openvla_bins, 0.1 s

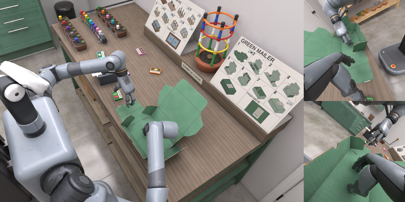R -6 187 1164, -2 65 76, -54 -65 53, 48, tips 17 18 122, 27 83 125, 6 83 124, -13 40 66. L -159 -20 1256, -26 59 77, -70 -66 27, 96, tips 17 13 122, 29 -106 123, 6 -107 124, -13 -40 67. Base. Camera 1819, 2 -66 -75

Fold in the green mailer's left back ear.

131 130 125 128 129 129 143 128 128 128 128 128 128 128 128 128 128 128 128 131 129 126 118 121 121 255 128 128 128 128 128 128 128 128 128 128 128 128 128 128 128
